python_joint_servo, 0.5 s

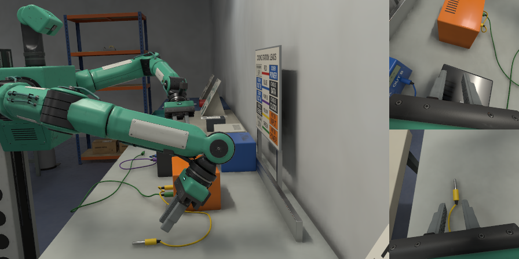R joints 90 48 -111 45 -85 112 163, 585 -614 853, -60 -11 -79, -19 98 0, 30. L joints 105 23 -109 98 -69 36 -13, 600 -78 959, 12 -63 -76, -98 -19 0, 30. Torso joints 555. Base. Camera 677 -1394 1210, -2 98 -18, 100 2 -4
right.servo_j([1.576, 0.846, -1.939, 0.787, -1.487, 1.949, 2.848])
right.gripper.move(0.030)
left.servo_j([1.834, 0.403, -1.897, 1.710, -1.211, 0.631, -0.227])
left.gripper.move(0.030)
torso.move(0.555)
base.move(0.000, 0.000, 0.000)

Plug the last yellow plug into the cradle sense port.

right.servo_j([1.551, 0.901, -1.928, 0.859, -1.458, 1.939, 2.943])
